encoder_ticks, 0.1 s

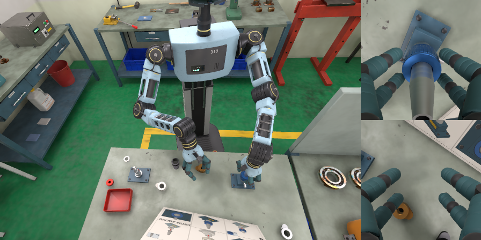R joints 38 26 -37 102 -148 85 -67, 583 -123 162, 52 17 -84, 31 -95 0, 47, tips 19 -32 131, 19 32 131, -19 32 131, -19 -32 131. L joints 65 3 -52 44 46 -94 -138, 603 95 96, 0 0 -100, 98 21 0, 43, tips 19 30 131, 19 -30 131, -19 -30 131, -19 30 131. Torso joints 782. Base. Camera 870 -186 923, -61 2 -79, 13 99 -7
2486,2343,1625,3208,367,3014,1286,47,19,-32,131,19,32,131,-19,32,131,-19,-32,131,2782,2087,1457,2547,2577,984,482,43,19,30,131,19,-30,131,-19,-30,131,-19,30,131,782,0,0,2048

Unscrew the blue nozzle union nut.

2486,2343,1625,3208,367,3014,1286,47,19,-32,131,19,32,131,-19,32,131,-19,-32,131,2792,2094,1427,2550,2604,994,196,33,19,25,131,19,-24,131,-19,-26,132,-19,25,131,782,0,0,2048
